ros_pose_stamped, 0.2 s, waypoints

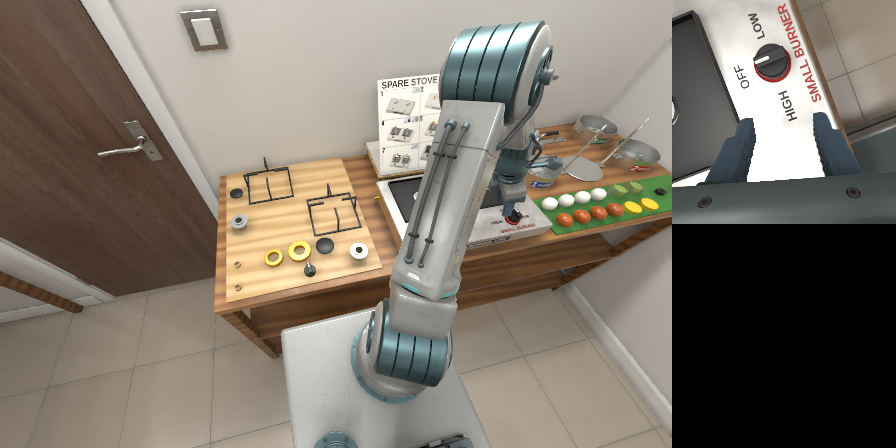R 350 -446 151, -10 -35 -93, -95 30 -1, 46. Base. Head -14 54. Camera -6 133 727, 57 -14 -81, -24 -97 0
pose: {position: {x: 0.3496, y: -0.4464, z: 0.1506}, orientation: {x: 0.581, y: -0.793, z: 0.113, w: 0.145}}
gripper: {position: 0.0463}
base: {forward: 0.0000, left: 0.0000, turn_left: 0.000}
head: {pan: -0.237, tilt: 0.948}

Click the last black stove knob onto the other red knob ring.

pose: {position: {x: 0.3585, y: -0.3893, z: 0.1457}, orientation: {x: 0.657, y: -0.736, z: 0.115, w: 0.120}}
